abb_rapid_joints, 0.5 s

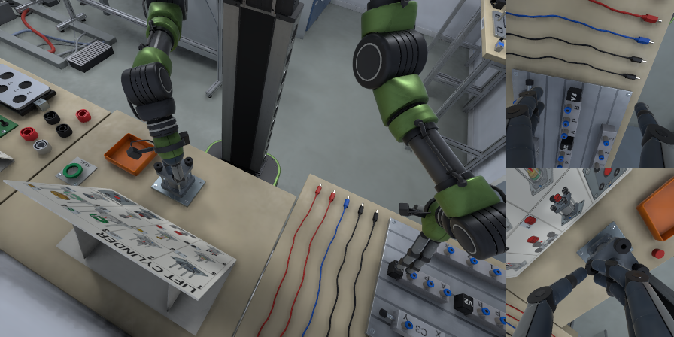R joints -24 5 91 18 -59 151, 504 5 136, -1 0 -100, -65 -76 0, 7, tips 0 -12 145, 12 11 146, -12 12 146. L joints 41 33 51 -27 -113 -45, 442 594 139, 0 0 -100, -100 0 0, 126, tips 0 75 145, 12 -74 147, -12 -74 147. Torso joints 845. Base. Camera 807 267 726, -56 -12 -82, -35 93 10
T_ROB_R: MoveAbsJ [-24.4,4.8,90.5,18.4,-59.4,151.0], vmax, fine, tool0;
T_ROB_R: g_MoveTo 6.9;
T_ROB_R: Set_thumb [0.0,-12.4,145.3];
T_ROB_R: Set_index [11.5,11.4,146.3];
T_ROB_R: Set_middle [-11.5,12.0,146.4];
T_ROB_L: MoveAbsJ [40.8,32.5,50.9,-27.2,-113.3,-45.0], vmax, fine, tool0;
T_ROB_L: g_MoveTo 126.1;
T_ROB_L: Set_thumb [0.0,75.2,145.4];
T_ROB_L: Set_index [11.5,-74.1,146.5];
T_ROB_L: Set_middle [-11.5,-74.1,146.5];
Set_torso [845.0];
Set_base [0.0,0.0,0.0];

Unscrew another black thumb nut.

T_ROB_R: MoveAbsJ [-19.7,14.8,75.4,40.0,-90.8,89.5], vmax, fine, tool0;
T_ROB_R: g_MoveTo 7.2;
T_ROB_R: Set_thumb [0.0,-11.6,144.9];
T_ROB_R: Set_index [11.5,12.0,147.2];
T_ROB_R: Set_middle [-11.5,11.4,146.5];
T_ROB_L: MoveAbsJ [40.7,33.2,49.5,-27.1,-112.9,-44.6], vmax, fine, tool0;
Set_base [0.1,0.1,0.0];
